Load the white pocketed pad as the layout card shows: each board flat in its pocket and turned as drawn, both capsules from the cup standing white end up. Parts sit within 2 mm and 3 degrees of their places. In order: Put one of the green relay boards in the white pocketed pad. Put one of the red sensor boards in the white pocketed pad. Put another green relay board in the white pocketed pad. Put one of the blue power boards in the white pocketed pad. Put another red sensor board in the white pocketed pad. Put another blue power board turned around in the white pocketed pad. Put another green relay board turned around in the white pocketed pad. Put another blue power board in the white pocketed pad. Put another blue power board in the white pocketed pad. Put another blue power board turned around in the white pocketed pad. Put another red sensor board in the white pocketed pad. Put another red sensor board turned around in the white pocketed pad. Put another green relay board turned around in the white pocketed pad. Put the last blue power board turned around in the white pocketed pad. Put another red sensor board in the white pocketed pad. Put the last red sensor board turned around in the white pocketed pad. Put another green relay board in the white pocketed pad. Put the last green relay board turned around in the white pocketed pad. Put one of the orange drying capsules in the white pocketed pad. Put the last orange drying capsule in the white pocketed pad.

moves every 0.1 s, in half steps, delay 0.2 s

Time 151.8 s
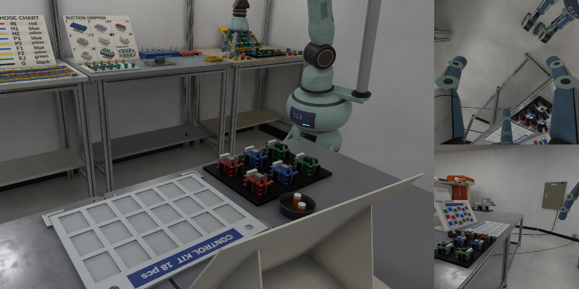C525 R527568644501600501570500428142t500418647i571541647m429541647e608480662

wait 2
B502498502
B504496505
B505494507
B506492508
B508490510
B510488513
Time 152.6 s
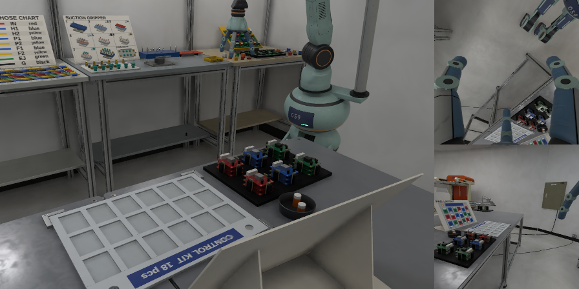C525 R525568642501600501571500429142t500418647i571541647m429541647e605480662

B512487515
B514485517
B515483519
B516481521
B518480522
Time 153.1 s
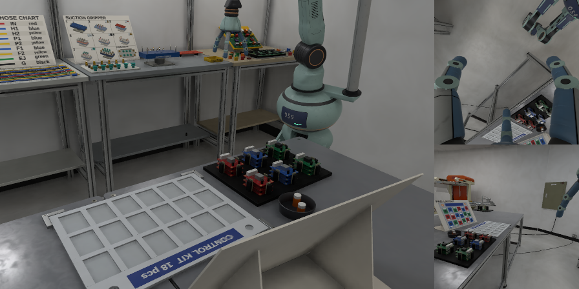C525 R516567637500600501575500434142t500418647i571541647m429541647e596480662

B519479524
B520477526
B522475528
B524473530
B525472531
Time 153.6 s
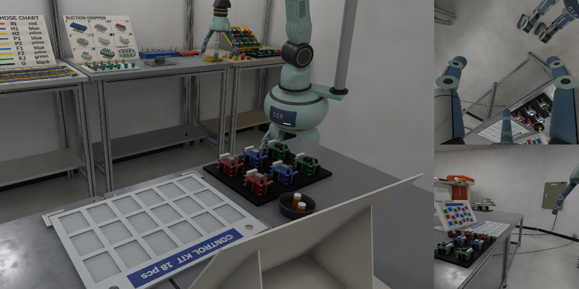C525 R503567628500600501581500441142t500418647i571541647m429541647e580480660

B526471533
B527470534
B529468536
B529468536
B530467537
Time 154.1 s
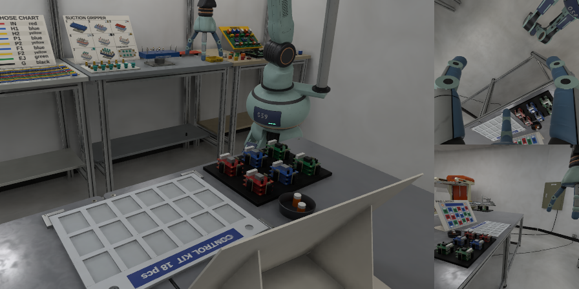C525 R488567613500600501588500452142t500418647i571541647m429541647e560480655

B531466539
B532465539
B532465540
B533463542
B534462543
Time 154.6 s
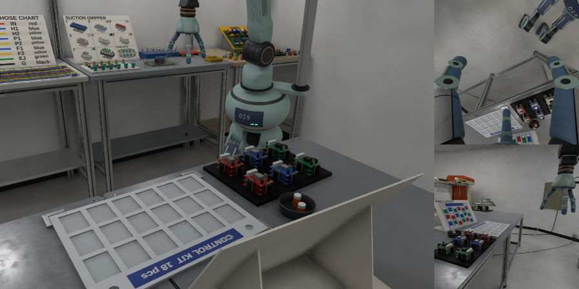C525 R471567592500600501594500467142t500418647i571541647m429541647e537480647

B535462543
B536462544
B536461544
B535462543
B536461544
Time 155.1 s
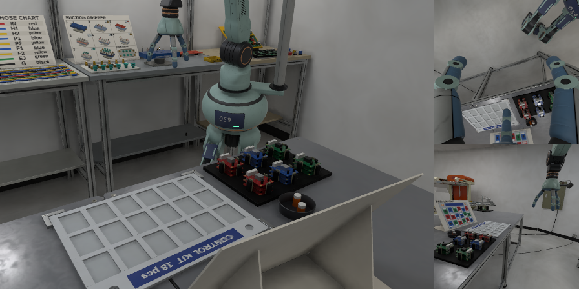C525 R457568568500600501599500483142t500418647i571541647m429541647e514480633

B535461544
B535461544
B536462544
B535462544
B534462543
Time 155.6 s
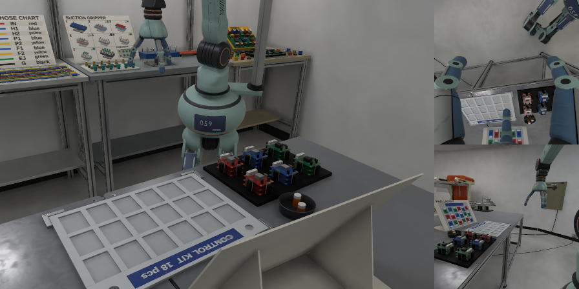C525 R448567542500600501600500501142t500418647i571541647m429541647e492480615

B534463542
B534463542
B534463541
B533464540
B532465540
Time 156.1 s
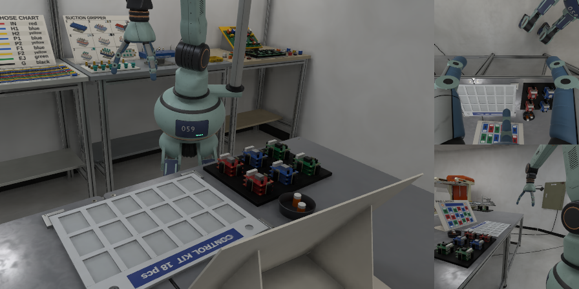C525 R443568515500600501599500517142t500418647i571541647m429541647e475480595

B531466540
B530466538
B530467537
B529468536
B527470534
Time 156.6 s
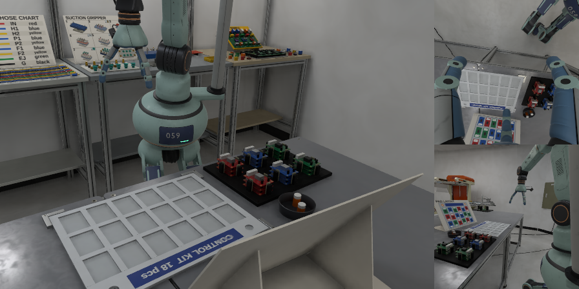C525 R442568493500600501595500530142t500418647i571541647m429541647e462480574

B526471533
B525473531
B524473530
B523474529
B521476527
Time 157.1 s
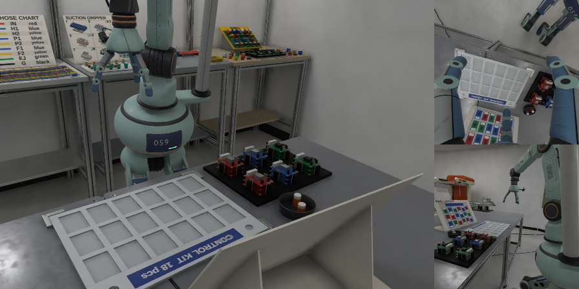C525 R445568471500600501591500542142t500418647i571541647m429541647e454480556

B520478525
B518479523
B516481521
B515483519
B514485517
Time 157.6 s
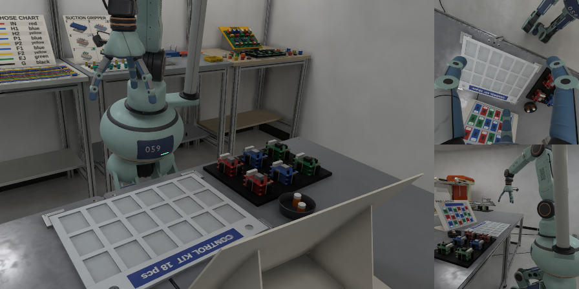C525 R448568458500600501587500550142t500418647i571541647m429541647e449480541

B512486515
B510488513
B509490512
B507492509
B505493507
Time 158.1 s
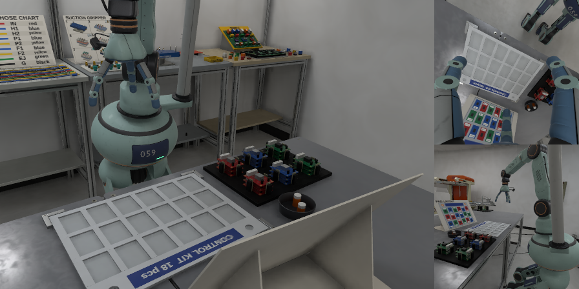C525 R450568449500600501584500555142t500418647i571541647m429541647e447480532

B504495505
hold
hold
hold
hold
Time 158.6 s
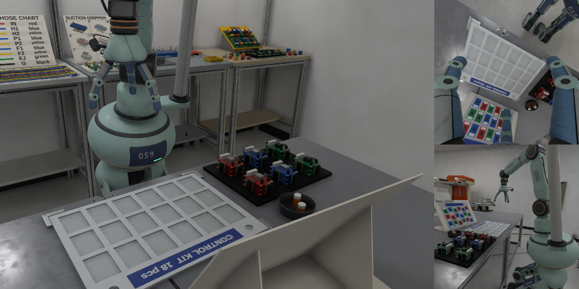C525 R451568446500600501583500556142t500418647i571541647m429541647e447480529

hold
hold
hold
R505502503500504500500t500509500i492495500m508495500
R514506508500510500500t500512500i490494500m510494500
R538514519500526500500t500511500i491495500m509495500
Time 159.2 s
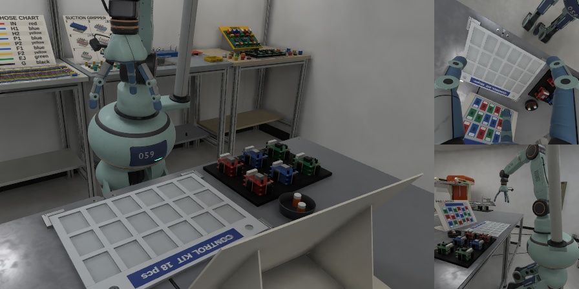C525 R451568447500600501584500555142t500421647i569539647m431539647e447479530

R564524532500542500500t500508499i491495499m509495499
R586534544500554500500t500506500i491495500m509495500
R600538552501562498500t500505500i491495500m509495500
R609540556501566498500t500506500i490494500m510494500
R610540554501566498500t500507500i490494500m510494500
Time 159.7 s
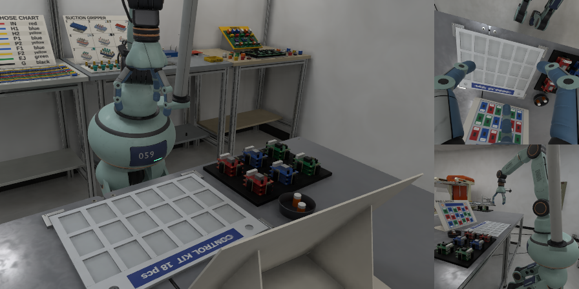C525 R470575456499600500599501517108t500435647i553530647m447530647e448479533

R610542554501566498500t500508500i490494500m510494500
R611544557501568498500t500508500i496498500m504498500
R611542557501568496500t500508500i496498500m504498500
R610540554501566496500t500508500i496498500m504498500
R608542554501564498500t500508500
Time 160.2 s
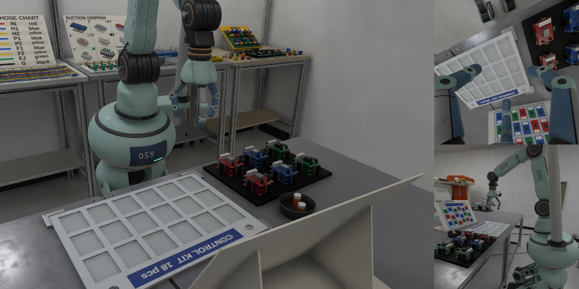C525 R501586471499600500589501455084t500447647i542524647m458524647e453480530

R609542556501566498500t500504499i490494498m510494498
R610542554501566496500t500503500i499500500m501500500
R612542555501566496500
R610542554501564496500
R610542554501564496500i502501500m498501500
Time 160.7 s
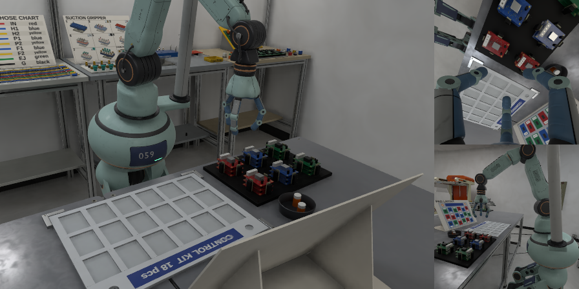C525 R528597484499600500551500414069t500455646i536521646m464521646e469487524

R611542557501566498500
R612542555501566498500
R610544554501564498500
R604542553501560496500
R593540546501548496500
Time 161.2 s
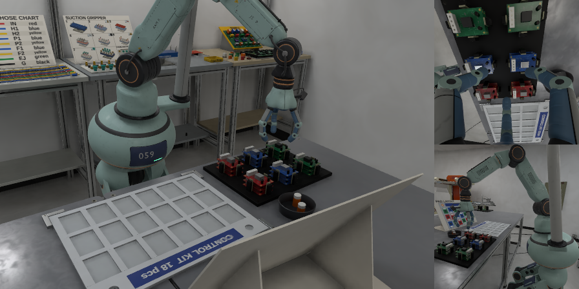C525 R558608499499600499492499400073t500455647i538522647m462522647e491499523

R572534534501530498500
R544526520501516498500
R522516510
hold
hold
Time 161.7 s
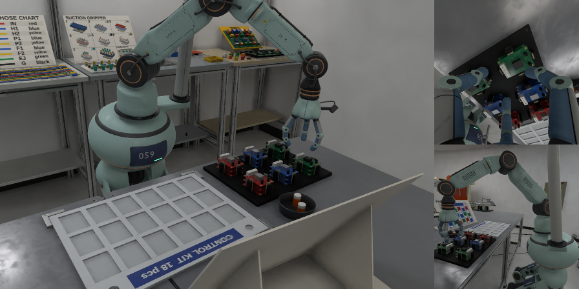C525 R577617508499600500461500408073t500455647i539523647m461522647e504510526

hold
R501502496
R502506492
R503516490
R502526492
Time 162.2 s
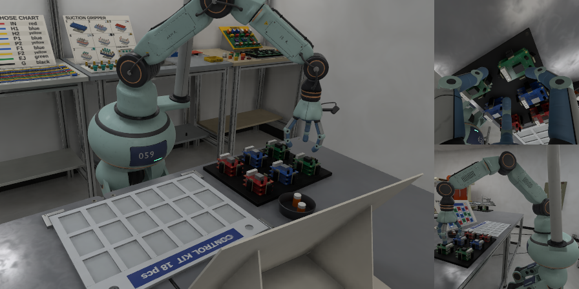C525 R578618508500600500461500408073t500455647i539523647m461522647e504511525

R501532496
R501532498
R501526498
R500516500
R500508500
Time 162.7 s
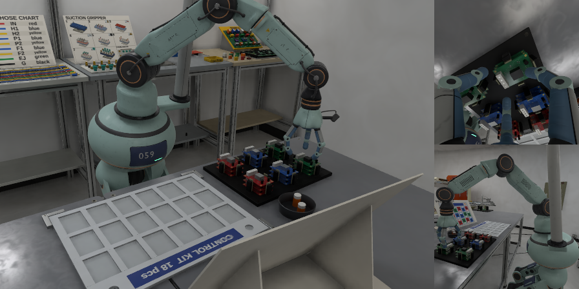C525 R578626507500600500461500408073t500455647i539523647m461522647e507515524

hold
hold
hold
Rt500505500i496497500m504497500
hold
Rt500505500i496497500m504497500
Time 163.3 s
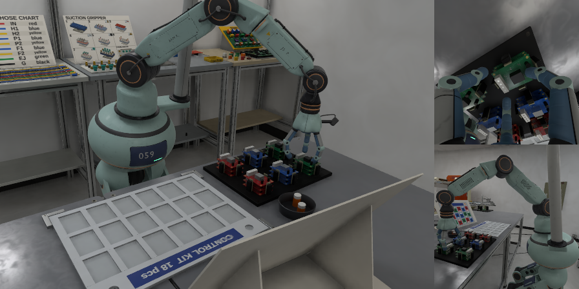C525 R578627507500600500461500408069t500458647i537521647m463521647e507515524

Rt500505500i495498500m505498500
Rt500505500i495498500m505498500
Rt500505500i495497500m505498500
Rt500505500i500500499m504497500
Rt500505500i501500500m504497500
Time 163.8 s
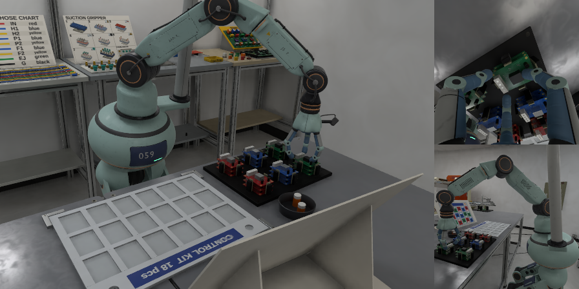C525 R578627507500600500461500408057t500465647i533519647m469518647e507515524

Rt500505500m504497500
Rt500505500m505497500
Rt500506500m505497500
Rt500503500m505497500
Rt500503499i496498499m503498499
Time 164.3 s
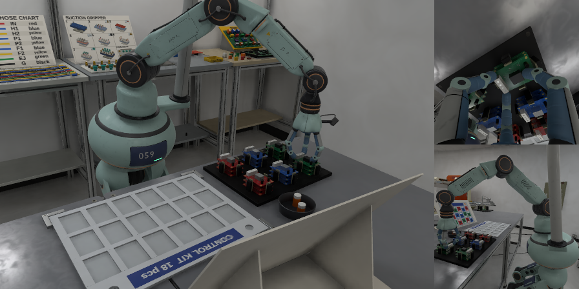C525 R578627507500600500461500408048t500472647i534520647m475515647e507515524

R500498500i495497499
R500490500
R500476500i496498499
R500470500
R500476500
R500488500
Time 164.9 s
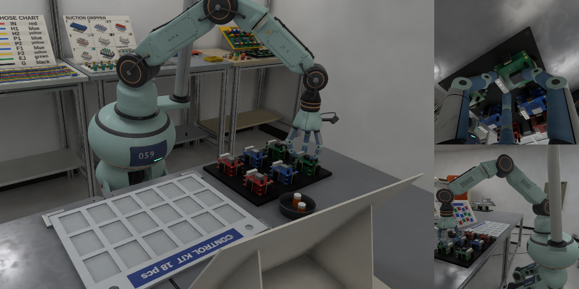C525 R578623507500600500461500408047t500472647i533519647m475515647e506513524

hold
R500498500
hold
hold
R495500497
R486498490
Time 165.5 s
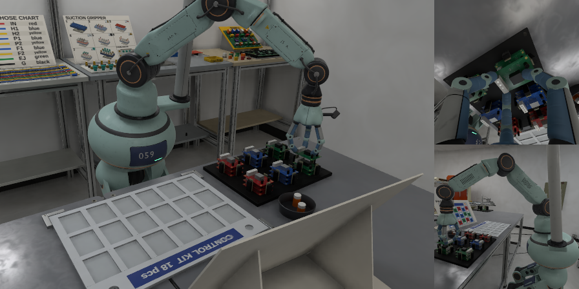C525 R578621507500600500461500408047t500472647i533519647m475514647e505512524

R465494476
R443494460
R421496446
R407498438
R400498434
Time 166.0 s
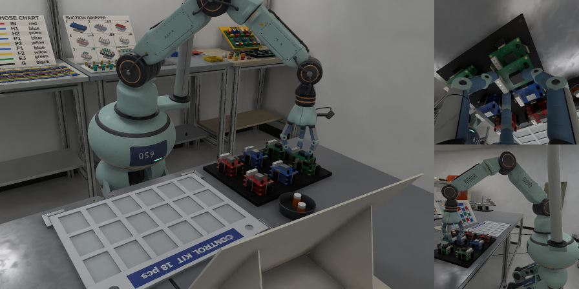C525 R566620498501600500461500408047t500472647i533519647m475514647e498506521

R398498431499502502500
R396500431
R398500431i498498500
R400500432
R400500432
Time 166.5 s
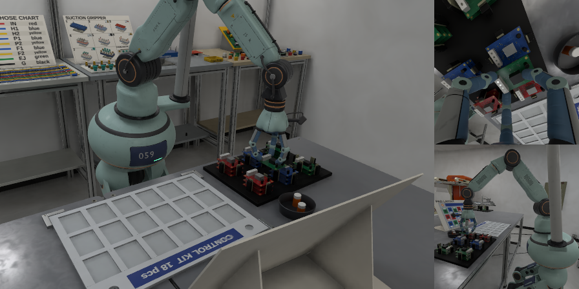C525 R540620482501600500461500408047t500472647i533519647m475514647e482497514

R400500432
R398500431
R400500432
R400500432
R400500432
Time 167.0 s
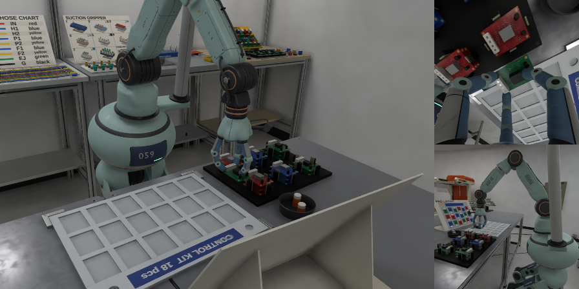C525 R509620462501600501461501408048t500472647i534519647m475515647e470494509

R400500432
R398500431499502502500
R400500432
R400500432
R397500429
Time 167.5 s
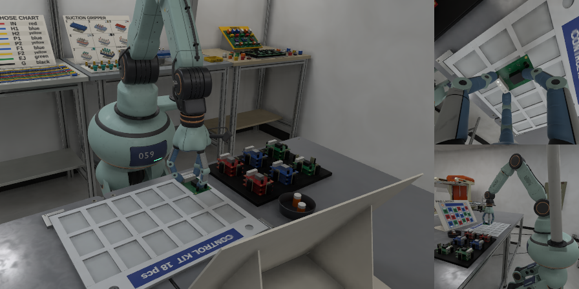C525 R484619445501600501460501408048t500472647i534519647m475515647e460495502

R400500432
R400502432
R406504435
R416512444
R442528462
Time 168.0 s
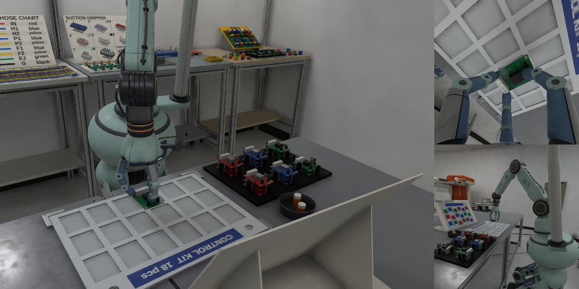C525 R456620427501600501460501408048t500472647i534519647m475515647e450500491

R465544476
R485546488
R495534495498500501500
R500518500
hold
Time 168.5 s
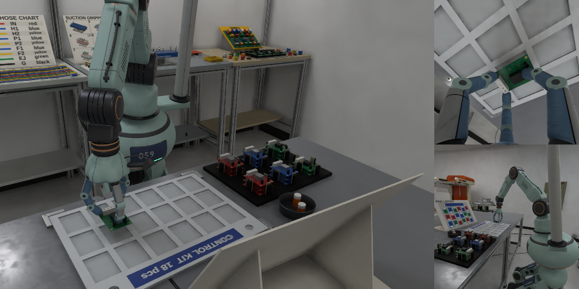C525 R444629419500600501460501408048t500472647i534519647m475515647e446508483

hold
R500500500
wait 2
R502502499
R503506497500502500500
R503514497
R501520498i496499499m503497498
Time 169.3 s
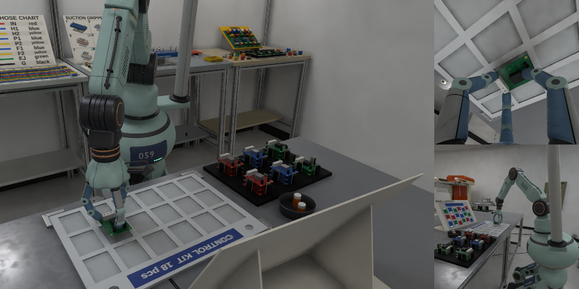C525 R444631419500600500459500409048t500472647i534519647m475515647e447509483

R501522498
R500520500
R500512500
R500506500
hold
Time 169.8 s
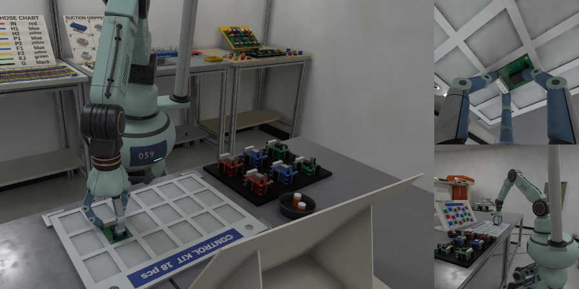C525 R444636418500600500459500409047t500472647i533520647m475514646e447511480

Ri498498500m503499500
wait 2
R500500500
R502498501
R502496501500498500500
R500496500
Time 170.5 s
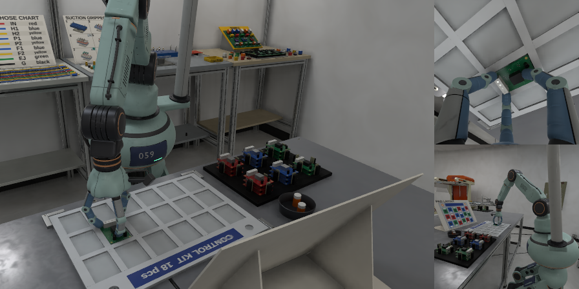C525 R445636418500600500459500409047t500472647i533519647m475514646e447511480

R500496500500498500500
R500498500500496500500
R502504501
R502508501
R500508500
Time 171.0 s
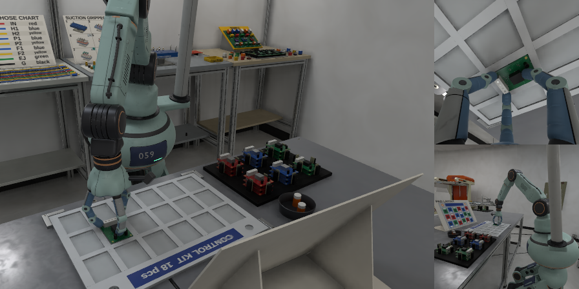C525 R445635418500600500461500408047t500472647i533519647m475514647e447511481

hold
R500504500
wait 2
R500504500500500500500t500501500i499499500m501499500
Rt500499500i500499500m501500500
Rt500498500i502501500m498501500
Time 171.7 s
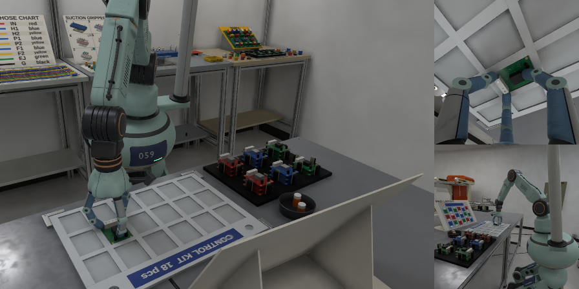C525 R445636419500600500461500408047t500472647i533520647m475515647e447511480

Rt500495500i504502500m496502500
Rt500485500i509505500m489506500
Rt500480500i509505500m484509500
Rt500481500i504502500m483510500
Rt500488500i498498500m485509500
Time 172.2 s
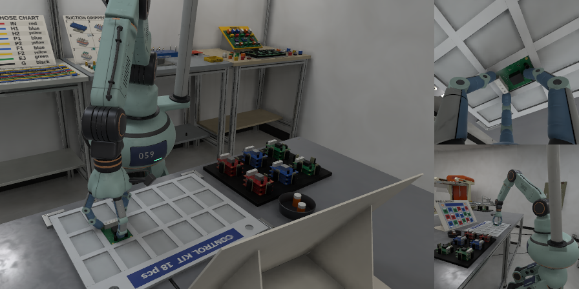C525 R445636418500600500461500408060t500464646i539523647m471516646e447511480

Rt500500501m489507499
Rt500505500m493505500
Rt500501500i499499499m498502500
Rt500502500i498499499m506496501
Ri498499499m508495501
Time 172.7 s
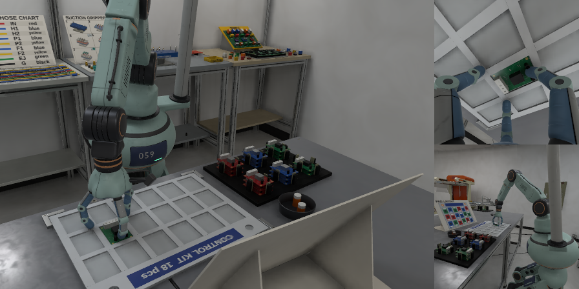C525 R445636419500600500461500408082t500451647i539522647m454527646e447511480

hold
R500502500t500502500i498499500
R500498500m505497500
R502482501t500502500m505497500
R505458503t500502500m504498500
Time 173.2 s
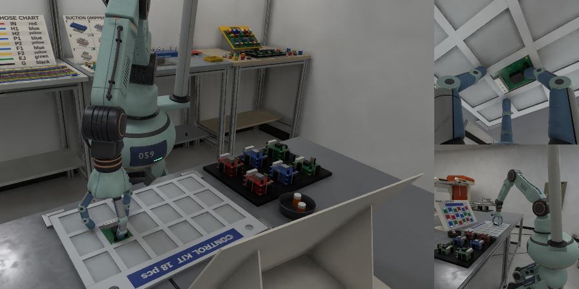C525 R445635419500600500461500408073t500453647i536521646m462522647e447511480

R519440513t500502500i503501500m499500500
R540434527
R566444541m498501500
R587466554
R597486561
